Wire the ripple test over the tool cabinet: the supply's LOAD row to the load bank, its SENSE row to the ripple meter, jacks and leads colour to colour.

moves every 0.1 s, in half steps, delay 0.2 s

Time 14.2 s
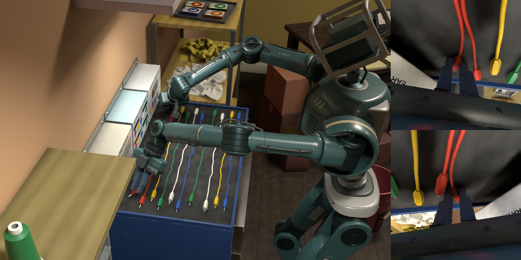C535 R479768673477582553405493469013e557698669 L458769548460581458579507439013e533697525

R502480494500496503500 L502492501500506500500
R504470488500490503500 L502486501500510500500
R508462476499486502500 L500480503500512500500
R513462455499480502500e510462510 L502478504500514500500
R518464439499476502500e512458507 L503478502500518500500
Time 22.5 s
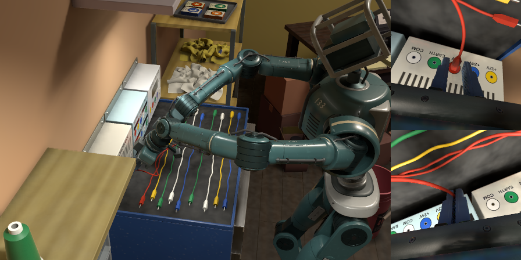C535 R465757587441581491484478404003e551699641 L454750554444581514483505402023e539687498

R488490506500500503500
R489490505500500503500
R492496497
R483488503
R477488508
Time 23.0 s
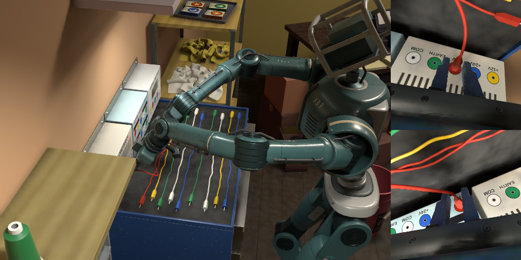C535 R463755588441580491484477404020e551698641 L454750554444582514483505402023e539687498

R477488508
hold
R497498500
hold
R499500502500500500480
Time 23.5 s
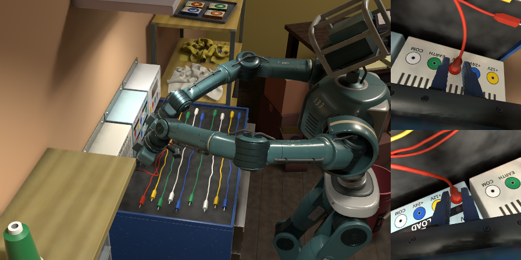C535 R459753589441580491484477404020e550699639 L454750554444582514483505402023e539687498

hold
hold
hold
hold
hold
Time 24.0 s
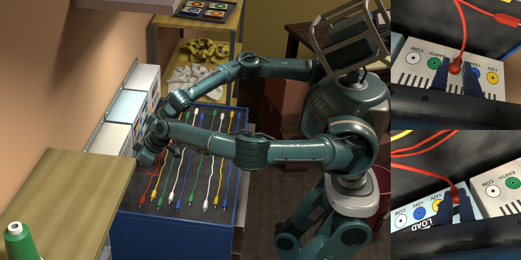C535 R459753589440580491484477404011e550699639 L454750554444582514483505402023e539687498

hold
hold
R501500498
R504500498
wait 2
R501498498 L497500500
R498500499500500497511 L494500501
hold
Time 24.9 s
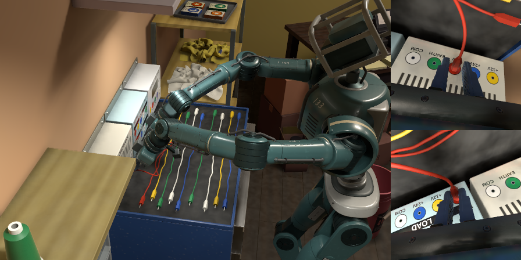C535 R459753589440580491484478404011e550699639 L453751554444582514484505401023e539687498

R497500500500500500500 L497500500
L498500499
R502498501
R507494500500502500500e501484506 L504496498e502490501
R516488502502504501500 L507494498500496500500
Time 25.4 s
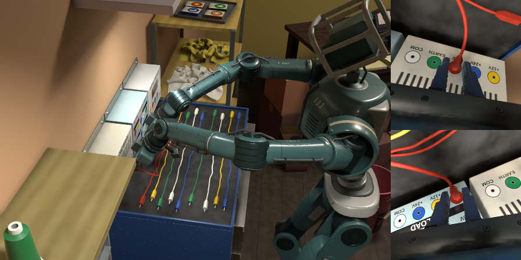C535 R459753589441580491484477404022e550699638 L453751554444582514483505402023e539688498

R525480506502508501500 L511490498500492500500
R534476515503514500500 L515488496498490499500
R537478534503520500500 L516484495500490500500
R537486554504526498500 L519484494500488500500
R538492573507532498500e513466539 L520486493498486499500
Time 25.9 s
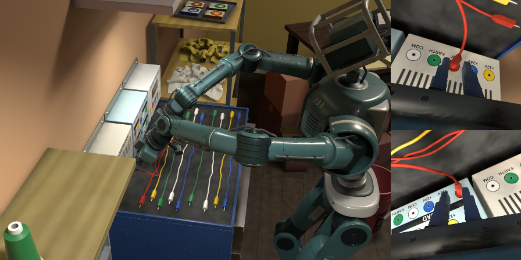C535 R466748593440580499474479406022e552691644 L456748553443582510490505401023e540684498

R538496583507536498500e514466538 L520486490498482499500
R540498587505538496500 L526490482500474500500
R542500585505536496500 L528492476499468502500
R546504583505536496500 L530496472497466500500
R547508582505538496500e515484533 L532498474498464499500
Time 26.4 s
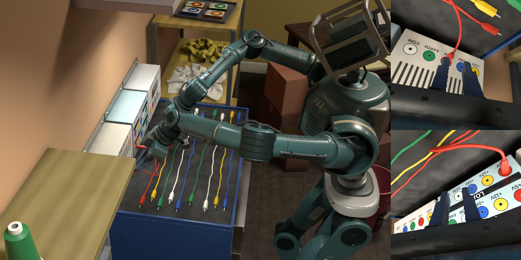C535 R477747614446581522445485418022e555684656 L462744549442582497511504401023e542679497

R550510581505538496500e515484531 L533502472498462499500
R549510578506536495500e515488533 L535506473498462499500e500498503
R550510581505536494500e515494533 L536508474498462499500e497510498
R548512580504536495500e517496535 L535510473498462499500
R544512579504538495500e513500529 L531510475498462499500
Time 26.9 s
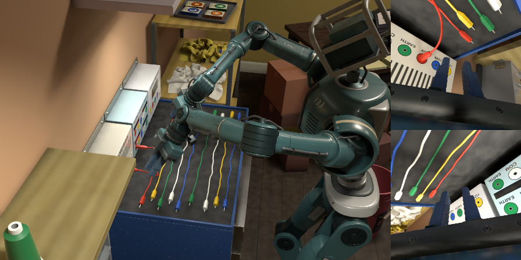C535 R490750637460582542420491441022e560681665 L472745542447582476544503410023e543677497

R538514580503538492500e511506528 L527512477498462499500
R526520576502536494500e508512523 L517518477500464497500
R518524570502534494500e503518517 L507524480500468497500
R513528554502530494500e497520508 L502526487498474499500
R509532539501524496500 L500526493498478499500
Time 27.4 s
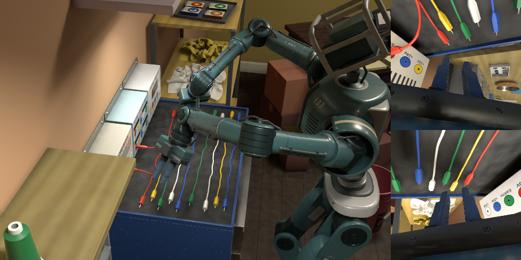C535 R499754657481582554404497472022e562683673 L477749536460582460572501430023e541679500

R505530521501516498500 L501524498500482500500
R501524508501510498500 L501524498500484500500
R500512500 L501524498500486500500
L500524500500486500500
L500522500500486500500
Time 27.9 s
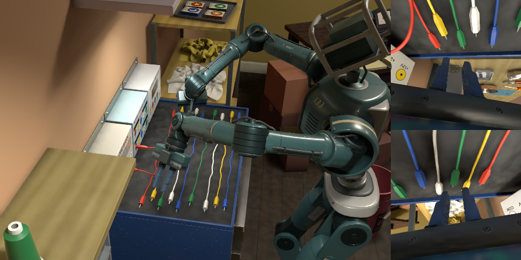C535 R500761663492582557401500486022e561688672 L478756535468582453583500444023e538683505

L502522501498486499500
L500518500500490500500
L500512500500494500500
hold
L500502500
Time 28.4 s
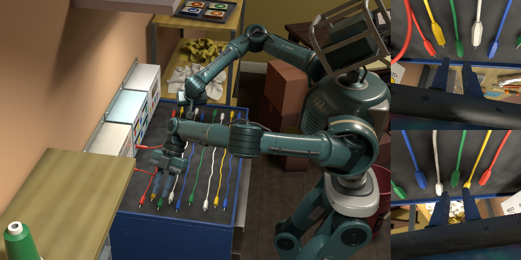C535 R500761663491582557401500485022e561687672 L478761535473582449588500453023e536686508

hold
hold
R496510499 L498510499501498498500
R492522497 L497520500
R494528498 L499526502500498500500
R498526499 L499526502
